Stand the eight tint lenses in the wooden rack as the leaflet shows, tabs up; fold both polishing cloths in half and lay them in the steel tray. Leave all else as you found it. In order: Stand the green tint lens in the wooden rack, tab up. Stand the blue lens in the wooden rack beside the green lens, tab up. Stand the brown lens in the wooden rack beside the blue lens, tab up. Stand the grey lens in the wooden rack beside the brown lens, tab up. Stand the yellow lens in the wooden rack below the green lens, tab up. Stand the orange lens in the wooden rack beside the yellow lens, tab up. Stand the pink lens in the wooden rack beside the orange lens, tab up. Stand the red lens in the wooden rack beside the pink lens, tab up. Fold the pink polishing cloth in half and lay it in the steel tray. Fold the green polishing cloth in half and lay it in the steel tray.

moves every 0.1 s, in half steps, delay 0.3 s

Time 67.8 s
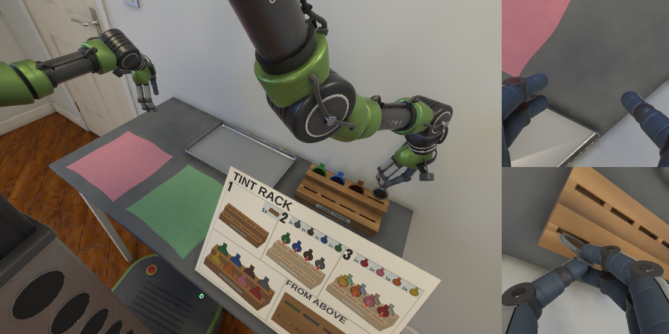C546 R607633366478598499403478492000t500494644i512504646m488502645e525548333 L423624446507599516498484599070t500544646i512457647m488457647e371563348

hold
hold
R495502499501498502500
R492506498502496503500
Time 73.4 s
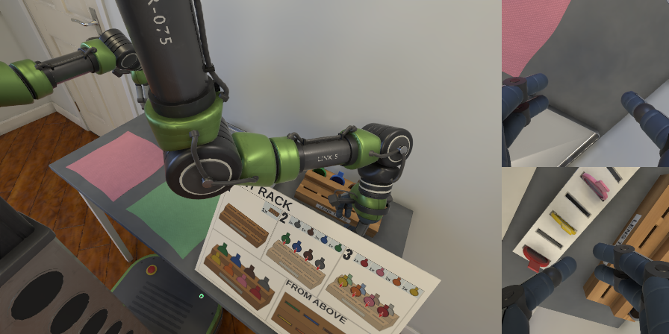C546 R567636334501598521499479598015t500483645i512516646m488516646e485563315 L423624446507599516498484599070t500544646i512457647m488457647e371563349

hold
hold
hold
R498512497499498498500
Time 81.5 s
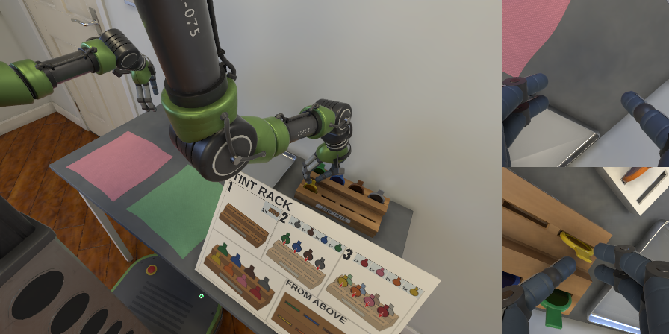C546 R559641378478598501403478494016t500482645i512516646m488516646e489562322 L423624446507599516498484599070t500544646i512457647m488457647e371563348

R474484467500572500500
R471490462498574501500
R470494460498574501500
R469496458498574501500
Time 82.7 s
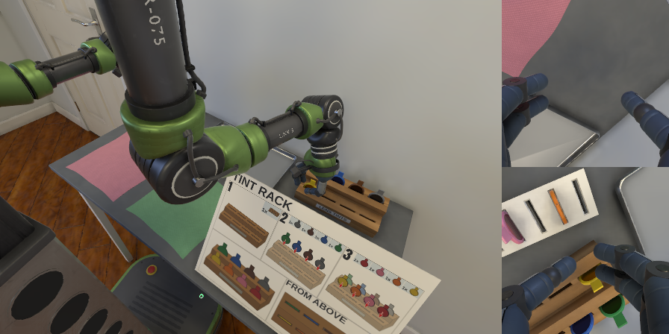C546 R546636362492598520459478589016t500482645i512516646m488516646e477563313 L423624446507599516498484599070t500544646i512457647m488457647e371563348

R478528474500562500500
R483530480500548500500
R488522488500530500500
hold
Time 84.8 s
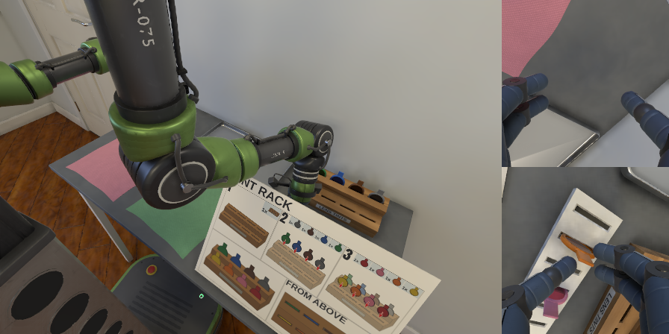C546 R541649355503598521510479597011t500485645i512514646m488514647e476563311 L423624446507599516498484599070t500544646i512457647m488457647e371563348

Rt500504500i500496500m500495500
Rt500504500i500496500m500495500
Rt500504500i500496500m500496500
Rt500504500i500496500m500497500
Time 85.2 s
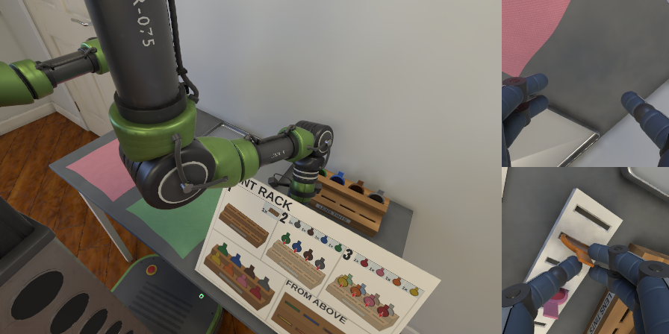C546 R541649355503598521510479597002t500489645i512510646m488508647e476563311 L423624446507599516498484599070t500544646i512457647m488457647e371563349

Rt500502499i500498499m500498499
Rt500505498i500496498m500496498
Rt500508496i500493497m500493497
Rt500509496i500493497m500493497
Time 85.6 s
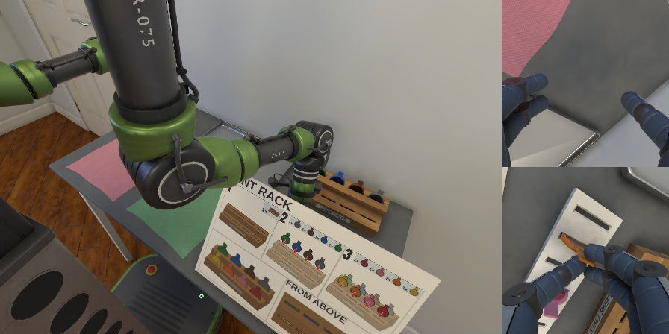C546 R541649355503598521510479597000t500493645i512507647m488505647e476563311 L423624446507599516498484599070t500544646i512457647m488457647e371563349

Ri500492497
R499494498
R499476498
R503458501500494500500
R513452506500474500500
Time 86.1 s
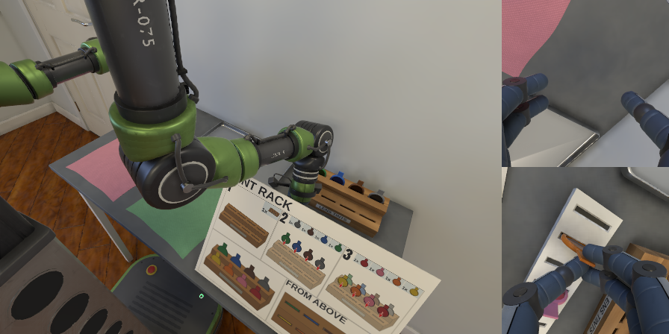C546 R541649355503598521510479597000t500495644i512506646m488502645e476563311 L423624446507599516498484599070t500544646i512457647m488457647e371563349

R524458509500454500500
R534466515500438500500
R540472516500430500500
R541478518500426500500
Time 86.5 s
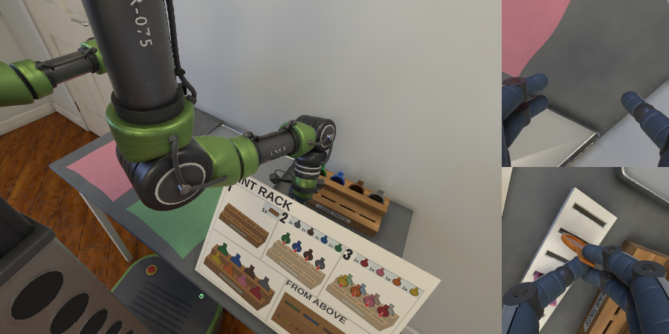C546 R542643356502598521503479598000t500495644i512506646m488502645e475563311 L423624446507599516498484599070t500544646i512457647m488457647e371563349

R541482518500426500500
R544484520499426498500
R547488521499426498500
R547490521499426498500
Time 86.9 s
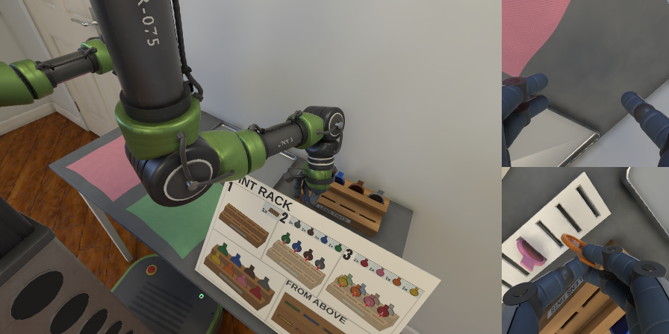C546 R548639359493598520466479592000t500495644i512506646m488502645e478563313 L423624446507599516498484599070t500544646i512457647m488457647e371563349

R547494521500426500500
R543496519500426500500
R542498520502426499500
R542500520502426499500
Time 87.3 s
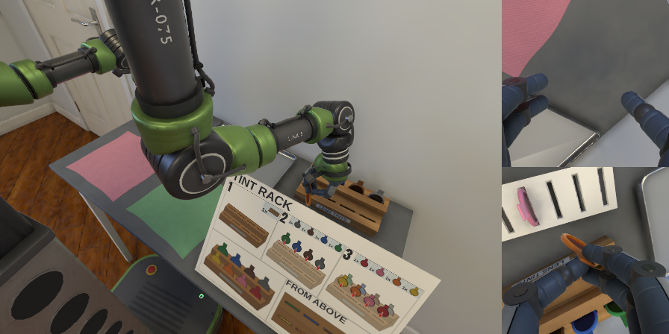C546 R556637362486598516432479570000t500495644i512506646m488502645e483563317 L423624446507599516498484599070t500544646i512457647m488457647e371563348

R545502522502426499500
R548506523499426498500
R549508525499428498500
R543508521499438498500
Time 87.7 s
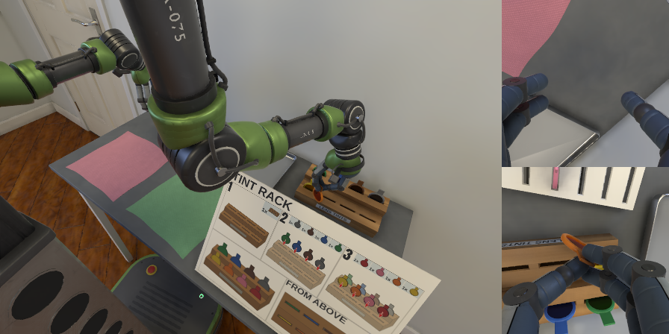C546 R562637366480598509410478537000t500495644i512506646m488502645e488563320 L423624446507599516498484599070t500544646i512457647m488457647e371563348

R535508516502452499500
R521504508502470499500
hold
Ri500492497
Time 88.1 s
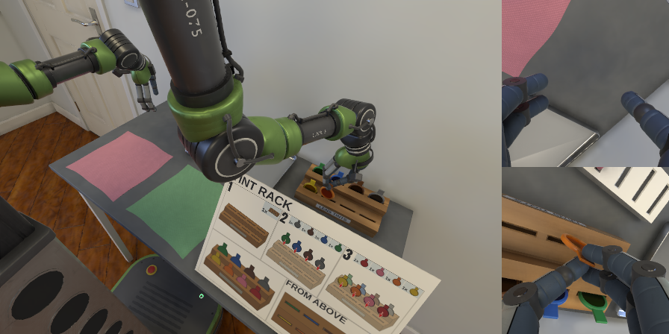C546 R570639369478598500402478501000t500495644i512506646m488502645e495561324 L423624446507599516498484599070t500544646i512457647m488457647e371563348

hold
Rm500494498
Ri500492496
R497502499
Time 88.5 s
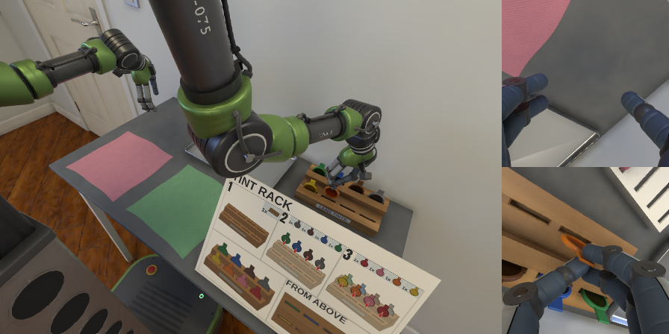C546 R572639370479598499403479491000t500495644i512506646m488502645e496561324 L423624446507599516498484599070t500544646i512457647m488457647e371563348

R496506498501496502500m500494497
R496512498
R498518497
R498522497
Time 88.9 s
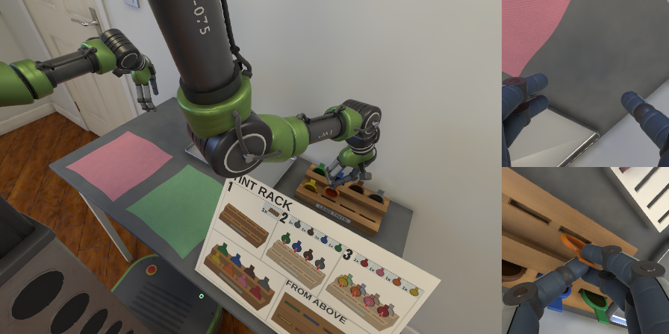C546 R572640370479598499403479491000t500495644i512505646m488502646e496561324 L423624446507599516498484599070t500544646i512457647m488457647e371563348

R497526499
R497524499
R497518499
R499510498
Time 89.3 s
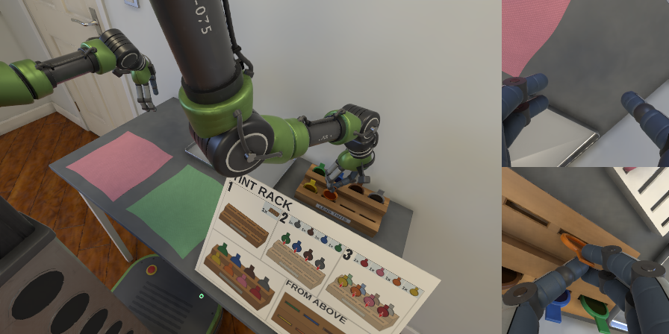C546 R572644370478598499403478489000t500495644i512505646m488501645e497561325 L423624446507599516498484599070t500544646i512457647m488457647e371563348

hold
hold
hold
Rt500506497i500494497m500496498
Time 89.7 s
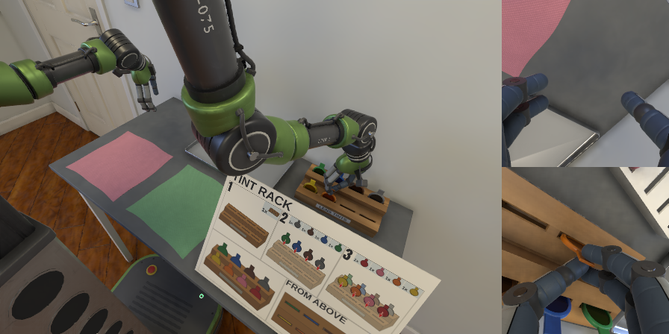C546 R572646370478598499403478489000t500495644i512505646m488501645e497561325 L423624446507599516498484599070t500544646i512457647m488457647e371563348

Rt500502499i500498499m500499499
Rt500499500i500501500m500501500
Rt500498500i500502500m500502500
Rt500497500i500503500m500503500
Rt500496500i500504500m500504500
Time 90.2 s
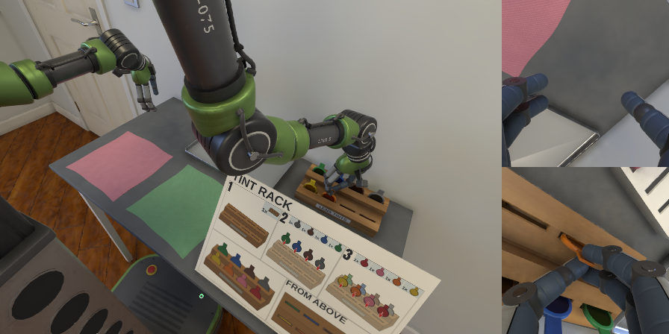C546 R572646370478598499403478489000t500494644i512506646m488502646e497561325 L423624446507599516498484599070t500544646i512457647m488457647e371563348

Rt500489500i500510500m500511500
Rt500490501m500511501
Rt500494501i500506500
Rm500505501
R497496499
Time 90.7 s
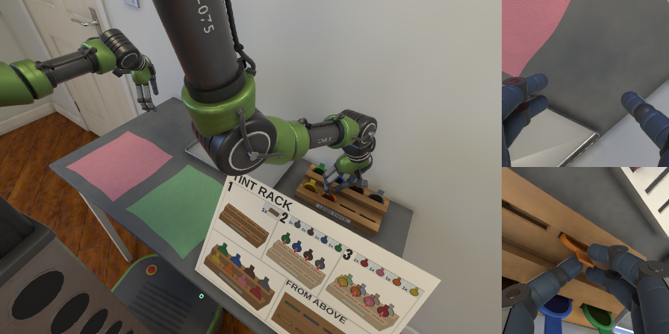C546 R572646370478598499403478489011t500485645i512514646m488511646e497561325 L423624446507599516498484599070t500544646i512457647m488457647e371563348

R497478499500502500500
R496458498500508500500
R496448493500528500500
R490450487500548500500
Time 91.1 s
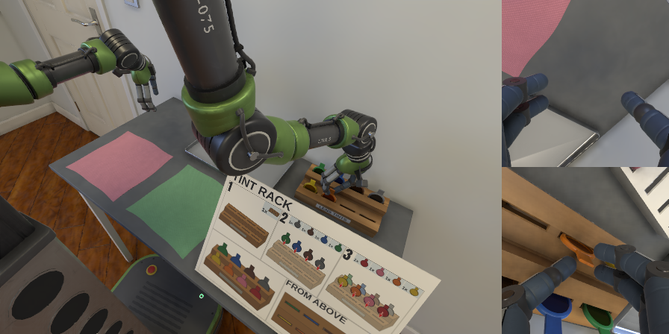C546 R572645370478598499403478490016t500483645i512516646m488515647e497561325 L423624446507599516498484599070t500544646i512457647m488457647e371563348

R484462477500564500500
R477472469500570500500
R472484461500572500500
R469490455500574500500
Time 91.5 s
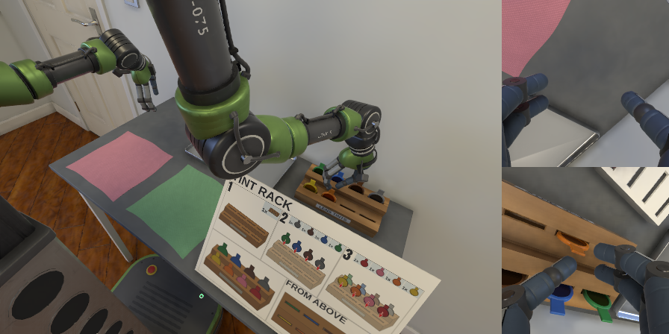C546 R571638369478598504403478510016t500483645i512516646m488516647e494562323 L423624446507599516498484599070t500544646i512457647m488457647e371563348

R468494454500574500500
R465496453497574499500
R465498453497574499500
R465498453498574501500
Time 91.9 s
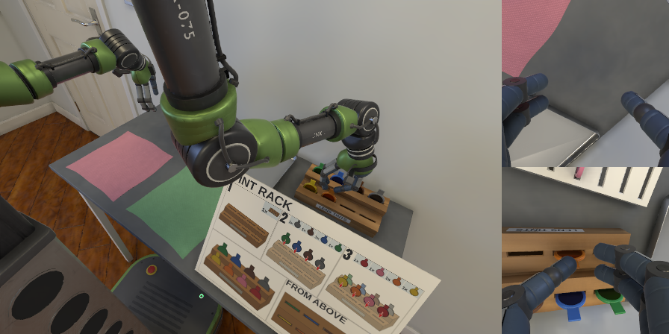C546 R566636362482598513415478548016t500483645i512516646m488516647e489563320 L423624446507599516498484599070t500544646i512457647m488457647e371563348

R465500453500574500500
R465500453500574500500
R466502455498574501500
R468504456498574501500
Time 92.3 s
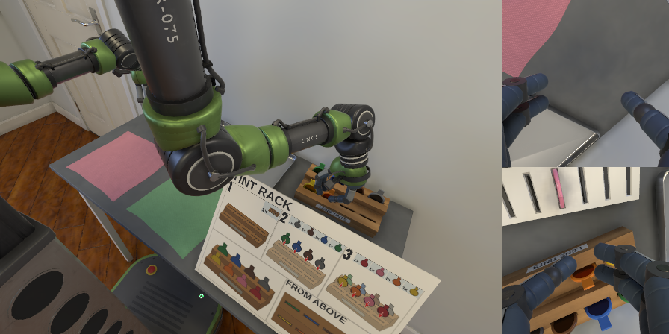C546 R561635355488598518441478578016t500483645i512516646m488516647e484563316 L423624446507599516498484599070t500544646i512457647m488457647e371563348

R469514458498574501500
R471524462500572500500
R477530469500562500500
R481532476498550501500
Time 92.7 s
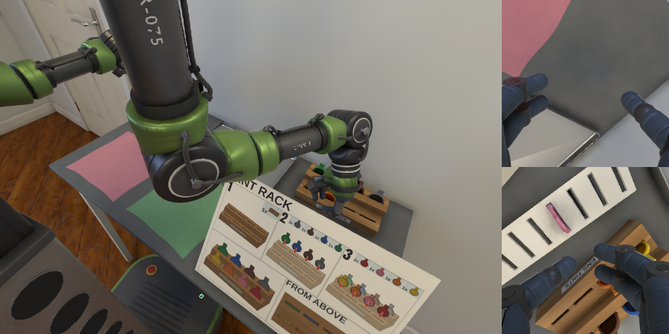C546 R556636348496598521478479595016t500483645i512516646m488516647e479563314 L423624446507599516498484599070t500544646i512457647m488457647e371563348

R489524485498532501500
hold
hold
hold
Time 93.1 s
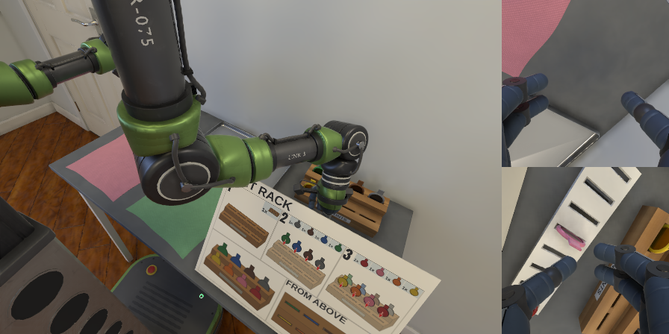C546 R553642344503598521509479597016t500483645i512516646m488516647e478563313 L423624446507599516498484599070t500544646i512457647m488457647e371563349

hold
R499512498502498499500
R498526497
R498536497
R498536497
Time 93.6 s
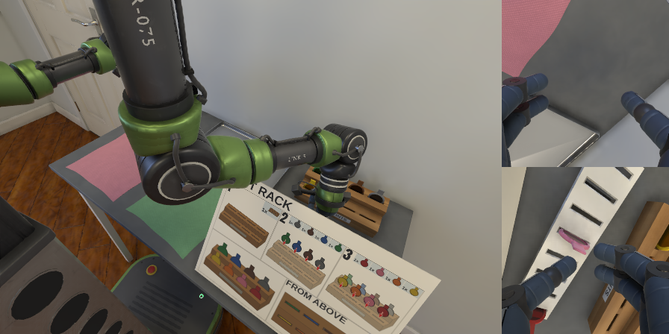C546 R553642344503598521510479597016t500483645i512516646m488516647e478563313 L423624446507599516498484599070t500544646i512457647m488457647e371563349

R499526498
hold
hold
Rt500504500i500497500m500496500
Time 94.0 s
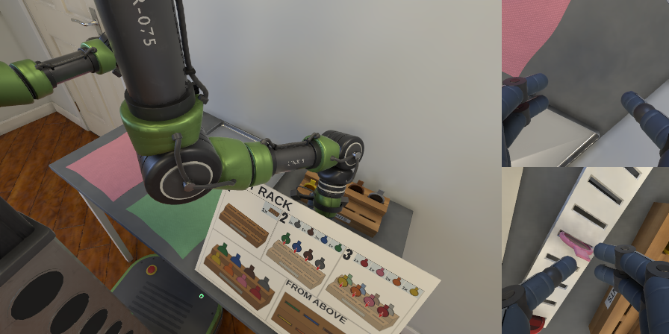C546 R553647344503598521510479597016t500483645i512516646m488516647e479563314 L423624446507599516498484599070t500544646i512457647m488457647e371563349

Rt500505500i500496500m500495500
Rt500505500
Rt500505500i500496500m500495500
Rt500505500i500496500m500495500
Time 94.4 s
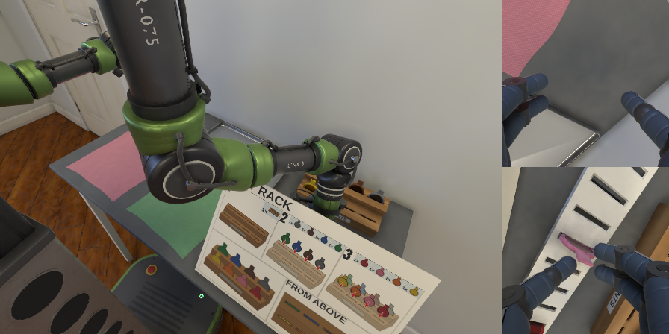C546 R553649344503598521509479597013t500484646i512516646m488514647e479563314 L423624446507599516498484599070t500544646i512457647m488457647e371563349

Rt500505500i500496500m500495500
Rt500505500i500496500m500495500
Ri500496500m500496500
Ri500496500
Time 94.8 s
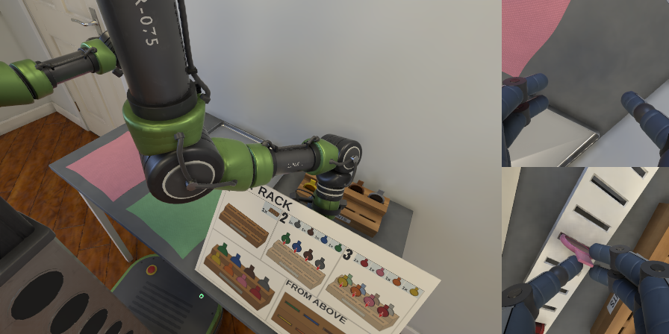C546 R553649344503598521509479597002t500490646i512511646m488509647e479563314 L423624446507599516498484599070t500544646i512457647m488457647e371563349

Rt500502499i500499499m500499499
Rt500506497i500497498m500496498
Rt500510495i500494497m500493497
Rt500510495i500493497m500493497
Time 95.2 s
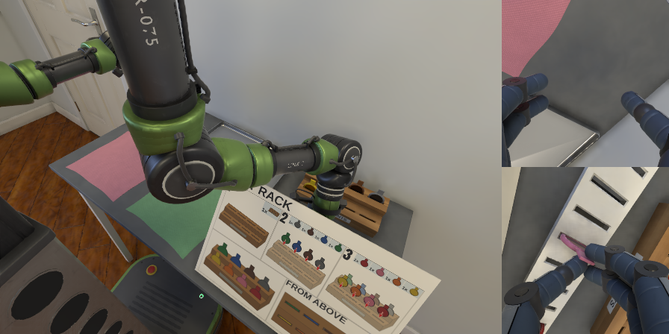C546 R553649344503598521509479597000t500493646i512508647m488505647e479563314 L423624446507599516498484599070t500544646i512457647m488457647e371563349

Ri500492497m500493497
hold
hold
hold
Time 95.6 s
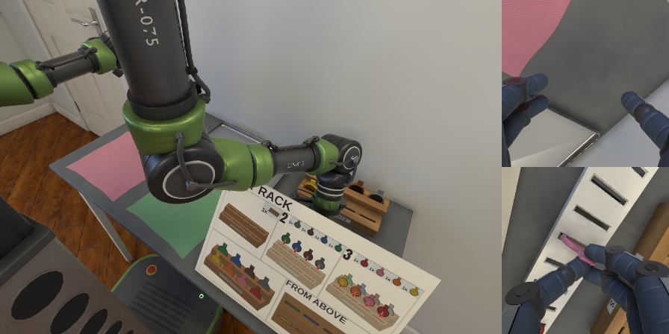C546 R553649344503598521509479597000t500496644i512508646m488503646e479563314 L423624446507599516498484599070t500544646i512457647m488457647e371563349

hold
R499500498
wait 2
R501476497
R502456499499494498500
R512450505499474498500
R523458512500454500500
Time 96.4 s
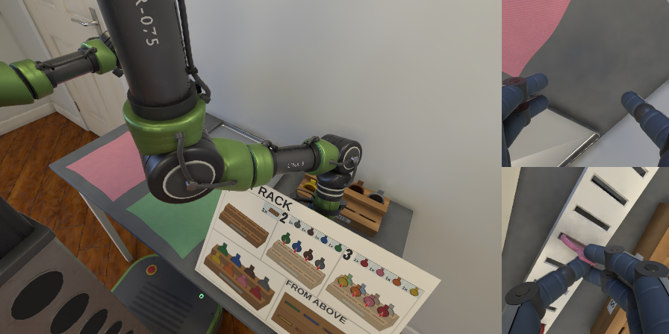C546 R553649344503598521509479597000t500496644i512507646m488503646e479563314 L423624446507599516498484599070t500544646i512457647m488457647e371563349

R534466519500438500500
R541474522500430500500
R544478523500426500500
R544482523500426500500
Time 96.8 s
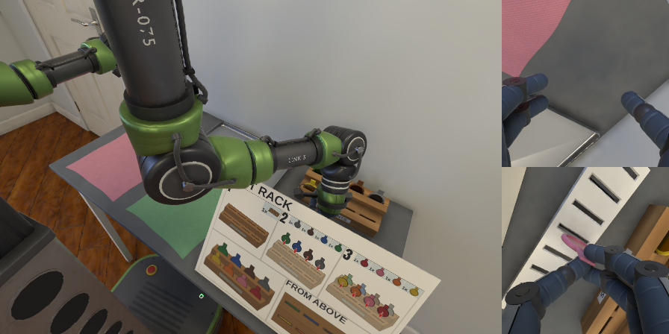C546 R556641345499598521490479597000t500496644i512507646m488503646e479563314 L423624446507599516498484599070t500544646i512457647m488457647e371563349

R545484525500426500500
R547486526499426498500t500507497i500492497
R547490526499426498500
R547494526500426500500
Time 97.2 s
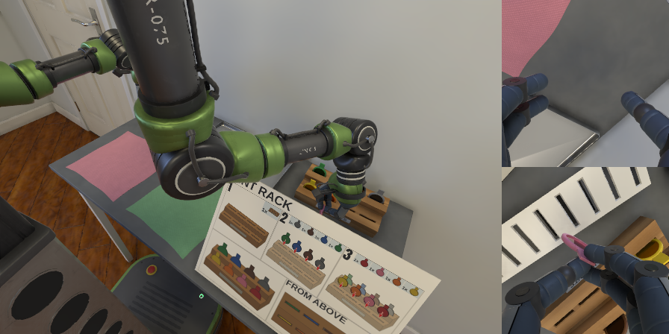C546 R563639349491598520457479587000t500496644i512507646m488503646e484563316 L423624446507599516498484599070t500544646i512457647m488457647e371563349

R545496525500426500500
R545498525502426499500t500508496
R543500526502426499500
R545504525499426498500
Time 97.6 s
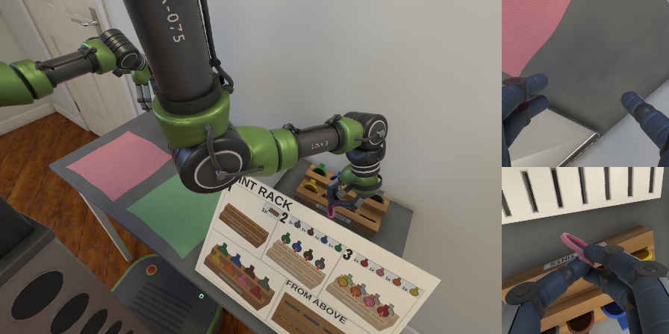C546 R570637353484598514425479563000t500496645i512507646m488503646e491562319 L423624446507599516498484599070t500544646i512457647m488457647e371563348

R548506527499428498500
R548508527499430498500
R545508525502440499500
R535506521502452499500
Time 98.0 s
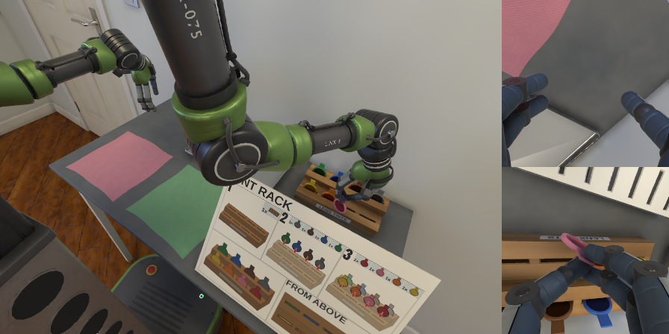C546 R577638357479598507406478527000t500496644i512507646m488503646e497561322 L423624446507599516498484599070t500544646i512457647m488457647e371563348

R521504513502470499500
R510500506i500492496
hold
R499498498500498500500
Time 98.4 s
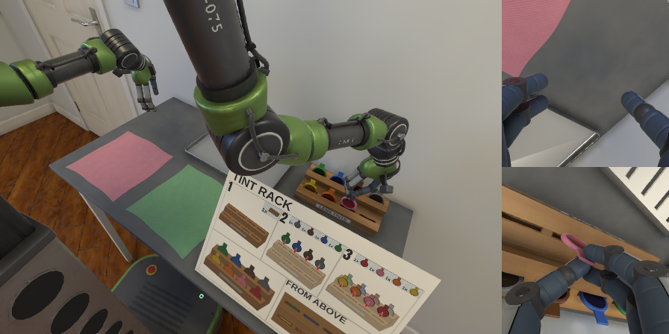C546 R585639361478598500402478496000t500496644i512507646m488503646e504559325 L423624446507599516498484599070t500544646i512457647m488457647e371563348

hold
R497498499
R497500499
R495502499502496499500
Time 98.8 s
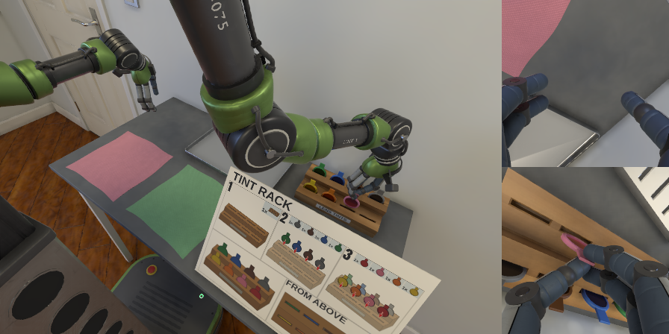C546 R585640362478598499403478491000t500496644i512507646m488503646e505559325 L423624446507599516498484599070t500544646i512457647m488457647e371563348

R494508497
R494516497
R496522498
R497526499
R497524499
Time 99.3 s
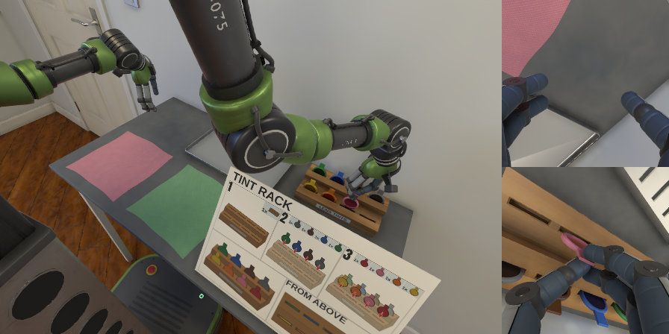C546 R585641362479598499403479489000t500496644i512507646m488503646e504559325 L423624446507599516498484599070t500544646i512457647m488457647e371563348

R497518499
R497512499
hold
hold
